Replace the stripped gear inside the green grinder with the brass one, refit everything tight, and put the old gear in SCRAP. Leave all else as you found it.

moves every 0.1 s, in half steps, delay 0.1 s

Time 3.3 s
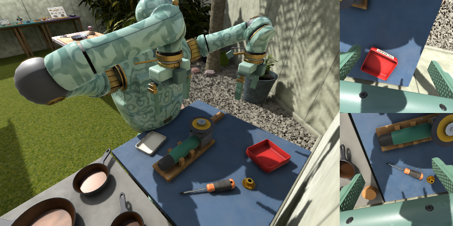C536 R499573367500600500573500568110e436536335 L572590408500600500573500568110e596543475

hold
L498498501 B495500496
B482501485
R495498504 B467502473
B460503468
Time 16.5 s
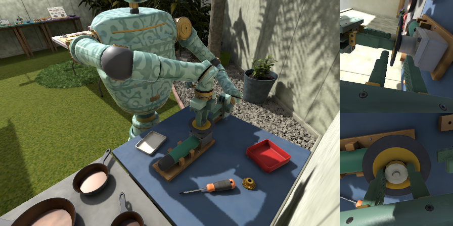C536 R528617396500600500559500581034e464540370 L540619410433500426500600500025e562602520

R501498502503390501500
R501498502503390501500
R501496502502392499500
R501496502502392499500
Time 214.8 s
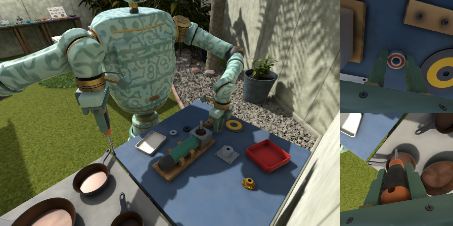C536 R450581353498600499514500401030e381546359 L551642412500600500574499568027e578575478

L498520501
hold
hold
hold
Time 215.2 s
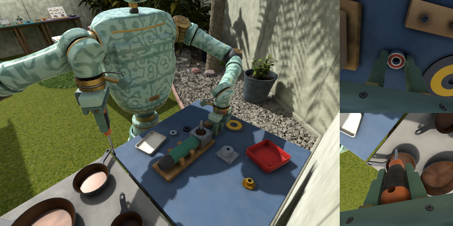C536 R450581353498600499514500401030e381546359 L551646412501600500574500568027e577578478

L500500500
L500502500
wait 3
L500500500500498500514
hold
hold
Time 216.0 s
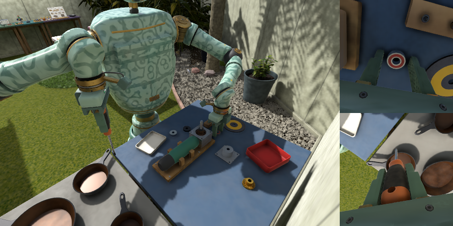C536 R450581353498600499514500401030e381546359 L551646412500600500573499568041e576578478

hold
L499496503
L499486503
L500472500
L500454500
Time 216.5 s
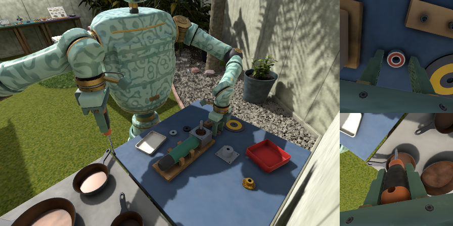C536 R450581353498600499514500401030e381546359 L550644412501600500573499568041e577578478

L500440500
L500432500
L498432501500500500492
L487430494e505466485
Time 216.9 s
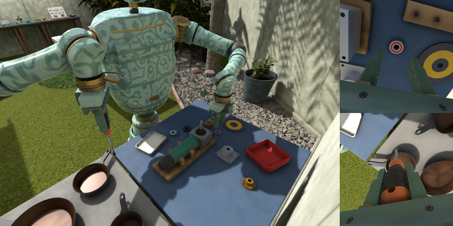C536 R450581353498600499514500401030e381546359 L551631412501600500573500568041e580571477

L472428483
L450434468
L428444454
L422466450
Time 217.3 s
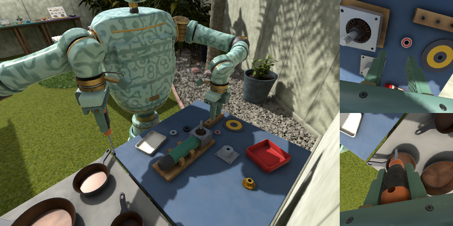C536 R450581353498600499514499401030e381546359 L540615405501600500573500568033e578560466

L428488454
L450498468
L470504483
L487522494e488524492
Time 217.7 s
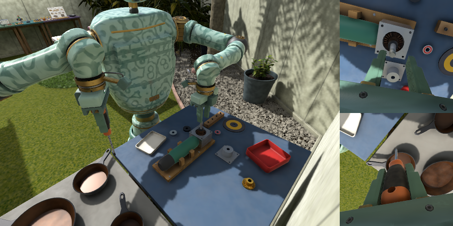C536 R450581352498600499514500401030e381546359 L529613398501600500573499568033e572559456

L497538499
L500534500
L500522500500502500500
L501512502
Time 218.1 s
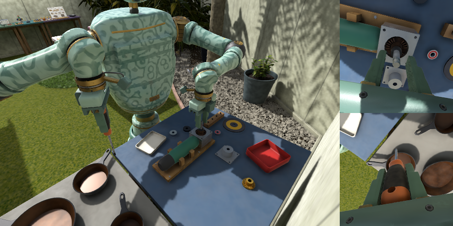C536 R450581353498600499514500401030e381546359 L528620397501600500573500568033e570564456

hold
hold
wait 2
L498500501
L498510501
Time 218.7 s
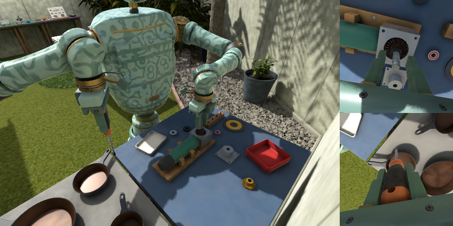C536 R450581353498600499514500401030e381546359 L528621397501600500573499568033e570565456

L500520500
L500522500
L499518503
hold
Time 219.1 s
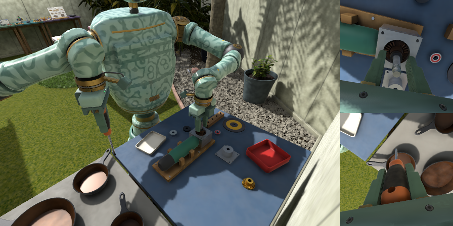C536 R450581353498600499514500401030e381546359 L528625397501600500573499568033e569567456

L500502500
hold
L500498500500500500467
hold
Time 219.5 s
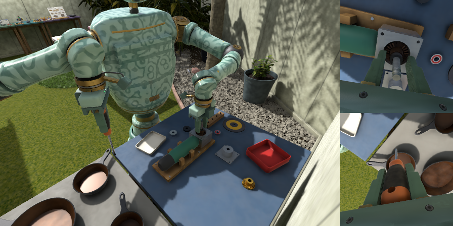C536 R450581353498600499514500401030e381546359 L528626397501600500573499568033e569568456

hold
hold
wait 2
L499488503
L499472503
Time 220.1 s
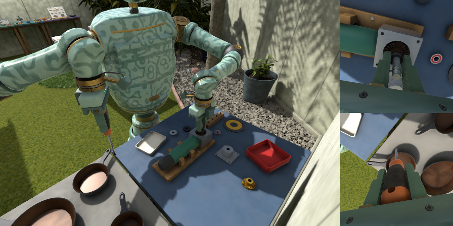C536 R450581353498600499514500401030e381546359 L528626397501600500573499568018e569568456

L500456500
L500444500
L501450502
L503466501
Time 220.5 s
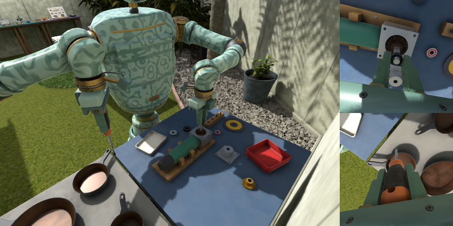C536 R450581353498600499514500401030e381546359 L528616397501600500573500568018e570562455

L514482503
L531494503e513502519
L560506506e518516532
L586518508
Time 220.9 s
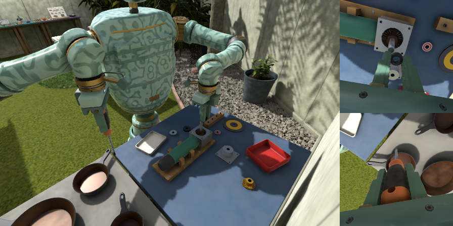C536 R450581353498600499514500401030e381546359 L533613397501600500574500568018e572559457

L600540512
L602560511
L591570509
L576574508
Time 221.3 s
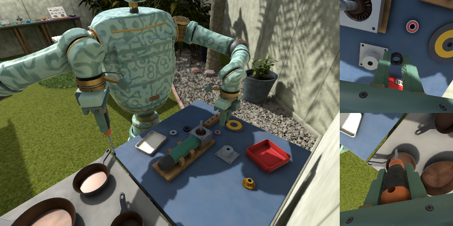C536 R450581353498600499514500401030e381546359 L555623400500600501573499568018e577565467

L546574504
L520572503
L505566502
L500556500497500499500
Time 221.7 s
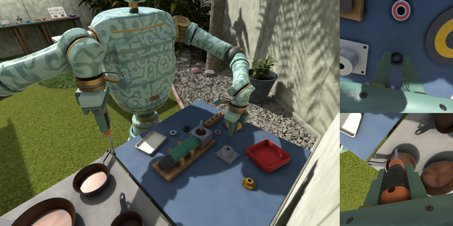C536 R450581353498600499514500401030e381546359 L564641401500600501573499568018e575575471

L497538499
L498518501
hold
hold
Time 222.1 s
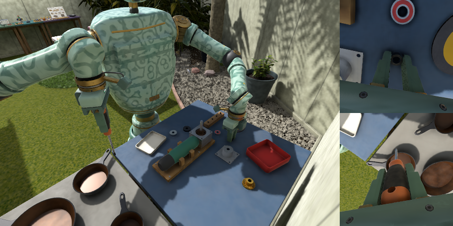C536 R450581353498600499514500401030e381546359 L564646401501600500573500568018e573578471

L500502500500500500514
hold
hold
hold
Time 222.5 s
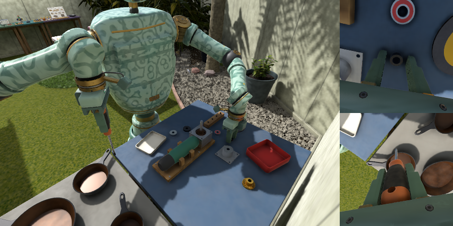C536 R450581353498600499514500401030e381546359 L564646401501600500573500568032e573578471

L499490503
L499476503
L500456500
L500440500
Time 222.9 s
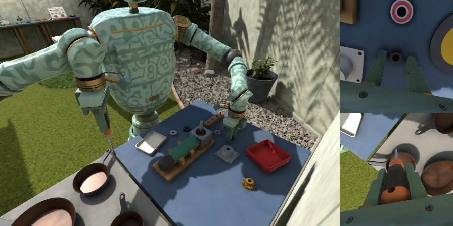C536 R450581353498600499514500401030e381546359 L564643401501600500573500568032e574577472

L491428499500500500503
L478426499
L454424496
L425426494
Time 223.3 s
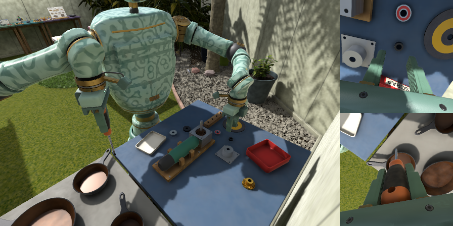C536 R450581353498600499514500401030e381546359 L560627400501600499573500568035e577570471

L405432491503500501500
L397446491
L401464492
L416484493e473494457
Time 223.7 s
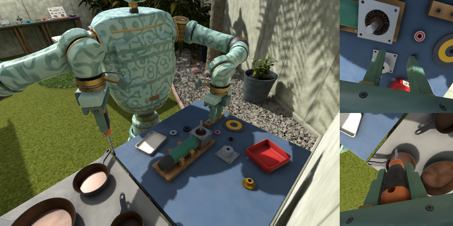C536 R450581353498600499514500401030e381546359 L540614398501600500573499568035e575561463

L436498494
L463508497
L485520499
L496540501
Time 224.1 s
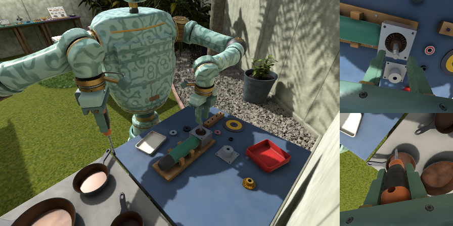C536 R450581353498600499514500401030e381546359 L528614397501600500573499568035e571560455

L500546500
L500534500
L501518502
hold
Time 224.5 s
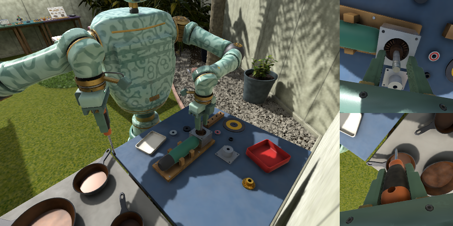C536 R450581353498600499514500401030e381546359 L528623397501600500573499568035e569566456

hold
L498498501
hold
L498502501
L500508500
L500516500
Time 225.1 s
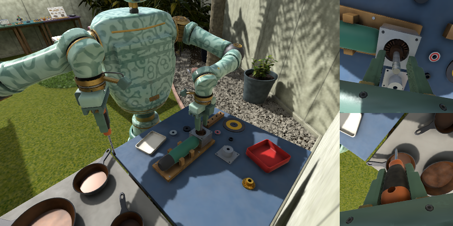C536 R450581353498600499514500401030e381546359 L528623397501600500573499568035e569567456

L498526501
L498526501
L501516502
L501508502
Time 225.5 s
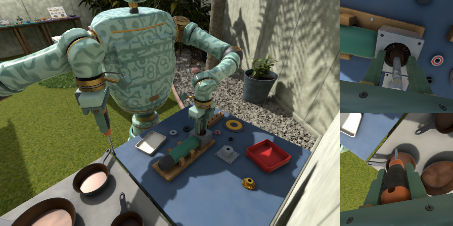C536 R450581353498600499514500401030e381546359 L528628397501600500573499568035e568570456

hold
hold
L500498500500500500464
hold
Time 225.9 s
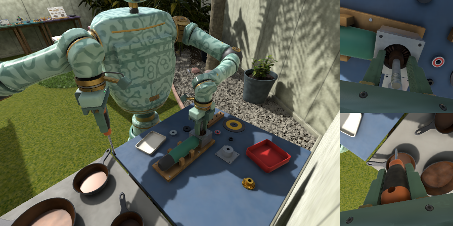C536 R450581353498600499514500401030e381546359 L528629397501600500573499568035e568570457

hold
hold
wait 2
L498496501500514500500
L498494501500532500500
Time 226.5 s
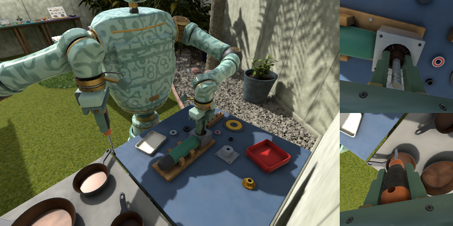C536 R450581353498600499514500401030e381546359 L528629397501600500573499568021e568570457

L498488501498556501500
L500480500498578501500e500508504
L500474500497590499500e499508503
L498472501497588499500
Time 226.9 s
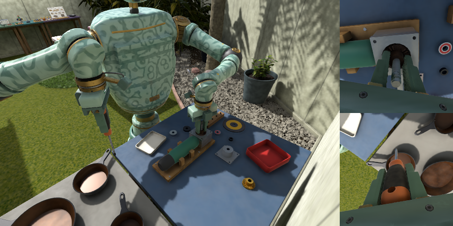C536 R450581352498600499514500401030e381546359 L528629397500600500594500533021e568572457

L498470501500562500500
L498460501500522500500
L498460501499468498500
L498466501500426500500
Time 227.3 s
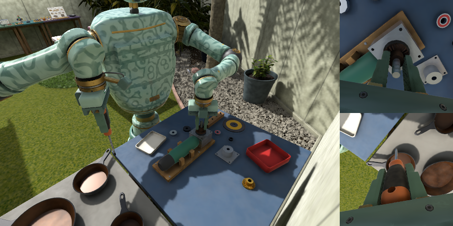C536 R450581352498600499514500401030e381546359 L528624397500600500599500489021e568571457

L498472501500410500500e507474495
L501484502500410500500e504482499
L501488502501426502500e503482497
L499490503501450502500e504484499
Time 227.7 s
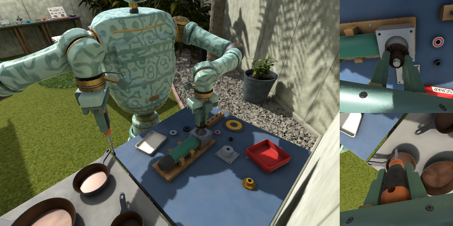C536 R450581353498600499514500401030e381546359 L528618397501600500587499549021e570565456

L499496503500474500500e502492499
hold
hold
L501482502
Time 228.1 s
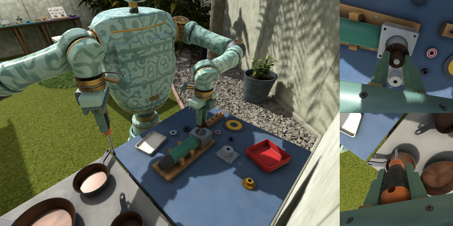C536 R450581353498600499514500401030e381546359 L528617397501600500573500568021e570563456

L501466502
L500460500
L502462499
L511478496500506500500
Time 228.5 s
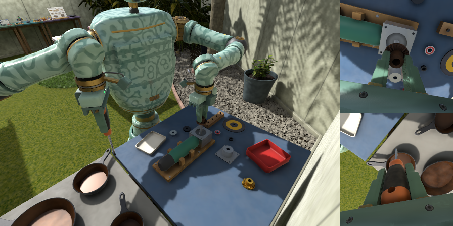C536 R450581353498600499514500401030e381546359 L528612397501600500573500568021e571558455

L527492488500512500500
L554500474500522500500
L576504463500532500500
L587510457500538500500
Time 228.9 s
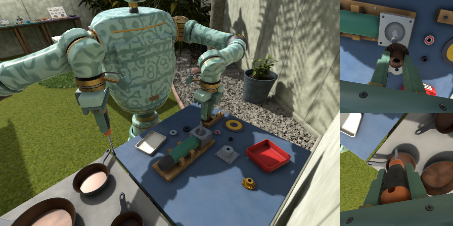C536 R450581353498600499514500401030e381546359 L537609393500600500581500558021e571558456

L590516456497538499500
L590522456497538499500
L581524459499536498500
L560524471499526498500
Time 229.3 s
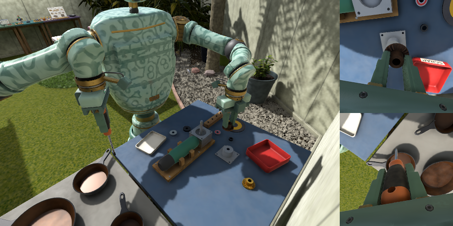C536 R450581353498600499514499401030e381546359 L554612384499600500593501536021e569562455

L536524482497516499500
L516518492
L506512498
L500506500
